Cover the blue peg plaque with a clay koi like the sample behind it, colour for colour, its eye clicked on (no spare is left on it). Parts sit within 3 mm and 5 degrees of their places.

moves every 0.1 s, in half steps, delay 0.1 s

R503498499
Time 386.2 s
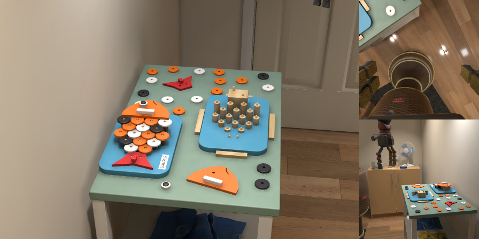C533 R607651633501600500561500579132e662519564

B503500500
B509502500
B519504500
B527505500
B534506500
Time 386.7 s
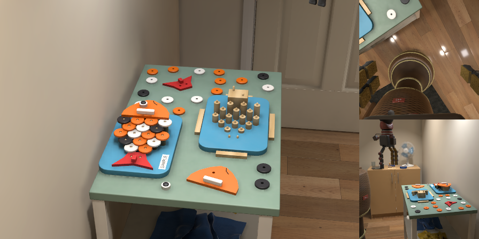C533 R603650635500600500561500579132e658519566

B537506499
B538507499
B536506499
B531506500
B523504500
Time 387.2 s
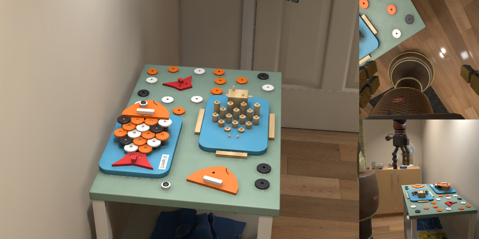C533 R587651644501600499562500579132e643519574

B514502500
hold
hold
hold
hold
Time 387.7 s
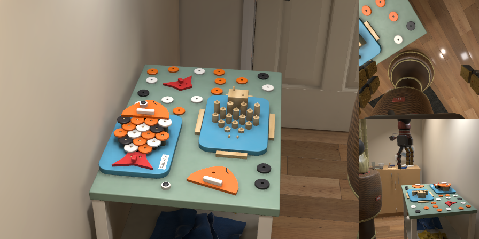C533 R583650646501600499562500579132e637519577

hold
hold
hold
hold
R493490497500502500500
R477484497500504500460
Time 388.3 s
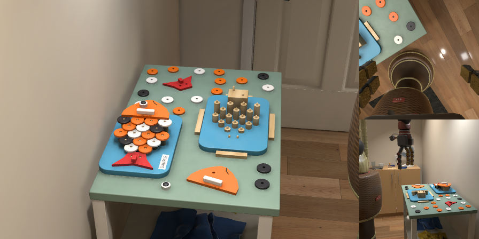C533 R583650647501600499562500579132e637519578

R450498495500508500460
R427524494500510500460
R409546491500512500500
R402556491501514503460
R404560492501514503460
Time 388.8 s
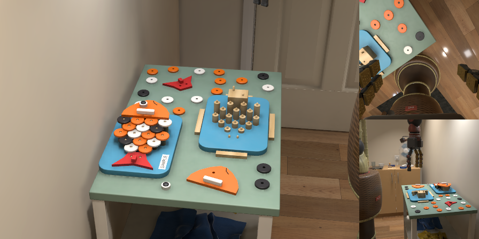C533 R566655645502600499568499573120e628522582

R407562490500514504460
R406564492500514504460
R407566490501514503460
R408568493501514503460
R408568493501514503460
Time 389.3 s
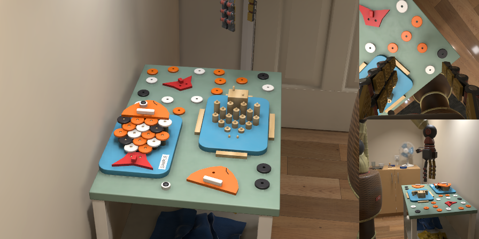C533 R542672643502600500577499564075e609533591

R410570494499514504460
R411570492500514504463
R412572493500514504500
R414572493501512503500
R418572495501512503500
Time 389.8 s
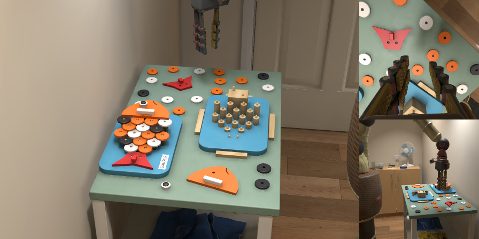C533 R519690641501600500584499554030e589549597

R424570495501512503500
R439562497500510504500
R453552498500508504500
R472540500
R486528498501502503500
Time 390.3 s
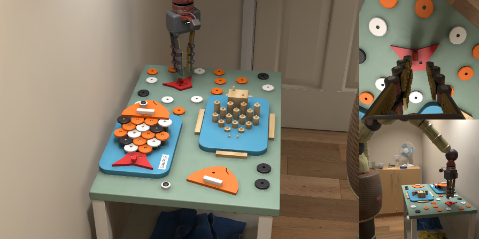C533 R502707640501600500588499547024e575566600

R496514500
hold
hold
R504498500
hold
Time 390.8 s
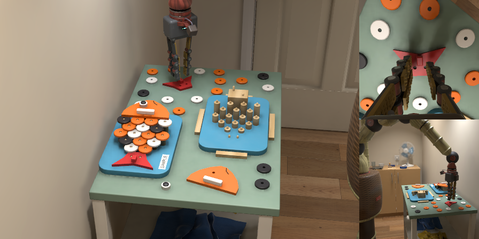C533 R501710640500600500589500546024e572570600

hold
hold
R504494500
hold
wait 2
R502508505
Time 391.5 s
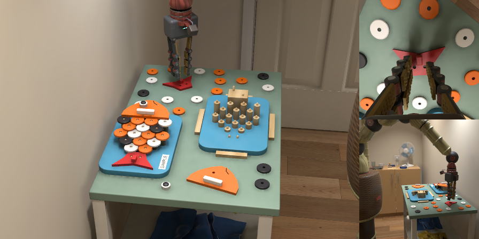C533 R501709640500600500589500546024e573569600

R501520509500498500500
R501528507
R502522501
R503512499
R503504499500500500475
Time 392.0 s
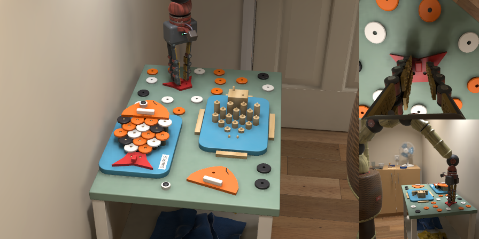C533 R501715641500600500588500547024e571573601

hold
hold
hold
hold
hold
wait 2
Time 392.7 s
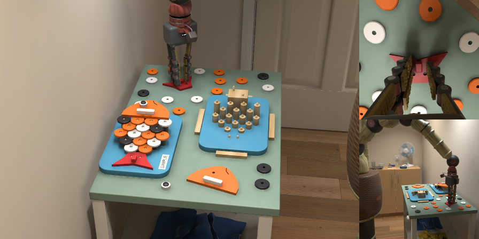C533 R501715641501600500588500547023e571574602

hold
hold
hold
hold
R504494500
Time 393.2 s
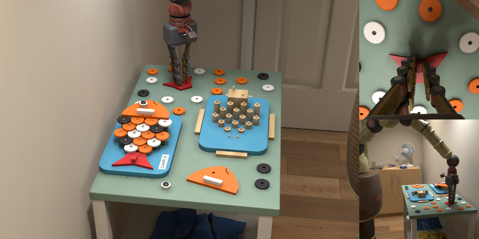C533 R501715641501600500588500547011e571574602

R507480494499494502500
R509466484499486502500
R518454462500468500500
R527452438501448498500
R536454422501434498500
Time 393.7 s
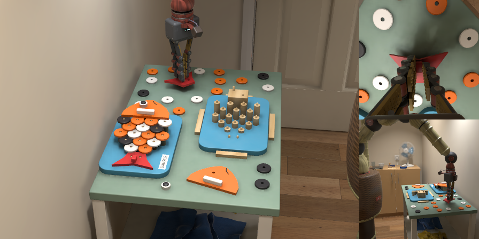C533 R503709636500600500580500560011e573569599

R539458414500428500500
R540464412498426499500
R540468412498424499500
R537470414499424497500
R538474412499424497500
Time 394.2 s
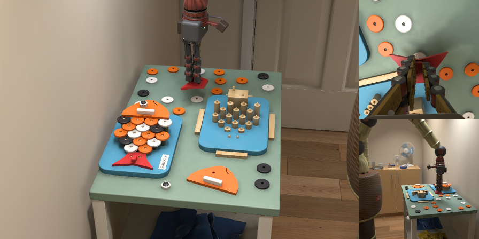C533 R512700615500600500528500596011e580554587

R538476412498426499500
R540480412498426499500
R540482412500426500500
R537486414500424500500
R538490412500424500500
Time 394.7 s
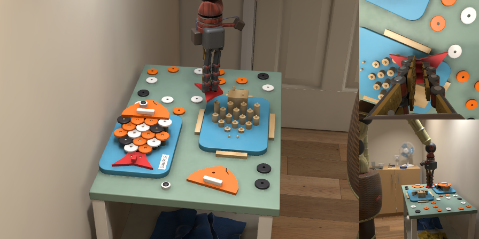C533 R521695592500600501464499593011e587544574

R538494412498424499500
R540498412498426499500
R539504414498426499500
R539514414500426500500
R535524419500430500500
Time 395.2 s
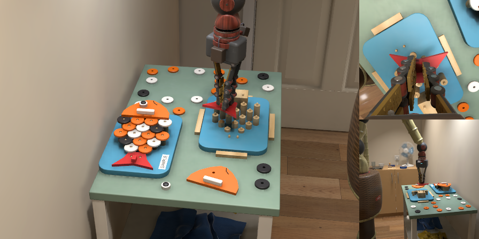C533 R530695570500600500414500551011e592539563

R529536434498444499500
R521546453498460499500
R512544475498476499500
R507532488
R505516498
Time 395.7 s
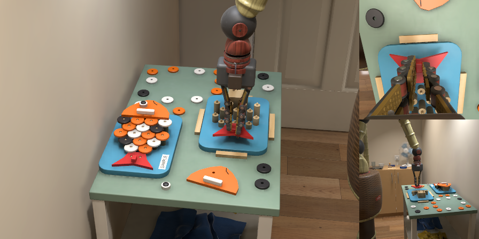C533 R535705558501600500401501515011e589543556

R504504500499500502500
hold
hold
hold
R501504503
R500512506
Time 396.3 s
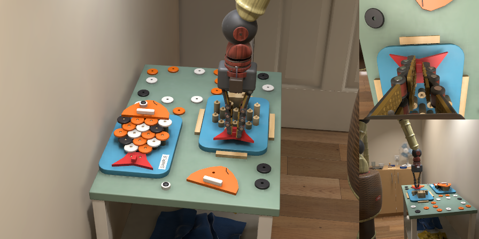C533 R535707557500600500401500515011e588545556

R500516506
R501514503502500501500
R502510501
R504508500
hold
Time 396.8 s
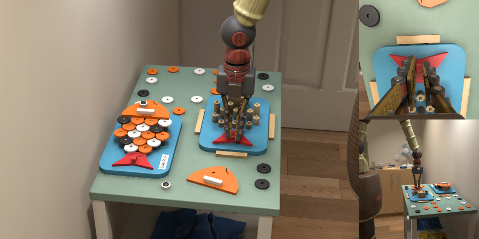C533 R535710558500600500401500515011e585547556

hold
hold
R503500499500500500510
R503500499500500500509
hold
hold
